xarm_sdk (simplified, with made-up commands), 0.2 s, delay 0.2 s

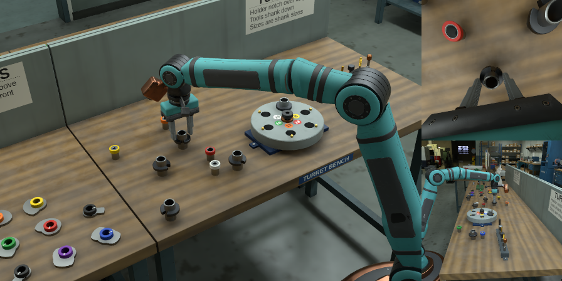R 702 442 55, 0 0 -100, 0 100 0, 48. Base. Camera -675 1038 1102, 72 -37 -59, -47 -88 -3
arm.set_servo_cartesian([701.9, 442.1, 55.4, 179.9, 0.3, 179.9])
arm.set_gripper_position(369)
base.move(0.0, 0.0, 0.0)

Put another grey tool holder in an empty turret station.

arm.set_servo_cartesian([701.9, 442.1, 52.9, 180.0, 0.2, 180.1])
arm.set_gripper_position(47)
base.move(-0.1, -0.2, 0.0)
